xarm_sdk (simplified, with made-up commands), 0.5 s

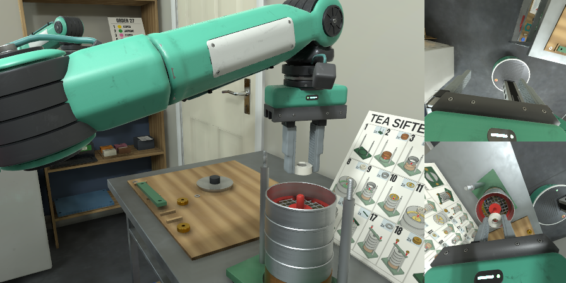R 548 -622 238, 0 0 -100, -93 36 0, 29. L 390 307 275, 0 0 -100, 0 -100 0, 110. Base. Camera 164 -1005 419, 49 83 -26, 86 -51 -2
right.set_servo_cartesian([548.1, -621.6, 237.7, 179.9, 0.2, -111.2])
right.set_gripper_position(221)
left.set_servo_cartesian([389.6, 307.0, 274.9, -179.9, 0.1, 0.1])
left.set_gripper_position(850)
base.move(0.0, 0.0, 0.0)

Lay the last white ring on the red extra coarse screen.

right.set_servo_cartesian([548.6, -623.3, 202.9, 180.4, 0.3, -111.2])
right.set_gripper_position(0)
left.set_servo_cartesian([389.5, 307.3, 274.8, -180.0, 0.1, 0.1])
base.move(0.0, -0.1, 0.0)
